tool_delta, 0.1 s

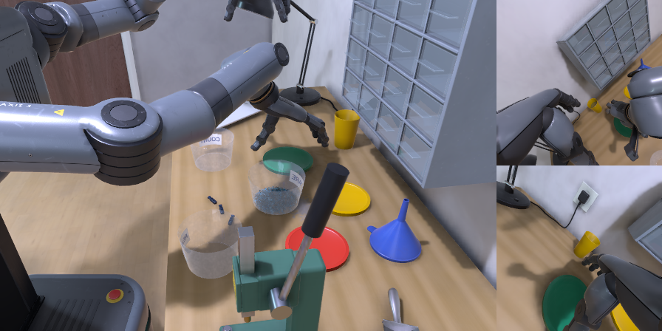R 87 447 794, 2 100 1, 97 -2 25, 96, tips 17 -31 113, 31 123 113, 6 124 114, -20 124 110. L 15 177 879, 0 100 0, -100 0 1, 96, tips 17 13 122, 29 -106 123, 6 -107 125, -18 -107 121. Camera 491, -1 54 84, 100 1 0

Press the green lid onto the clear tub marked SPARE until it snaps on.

R500500508t500501500i500500499m500500500r500500500 L500500500
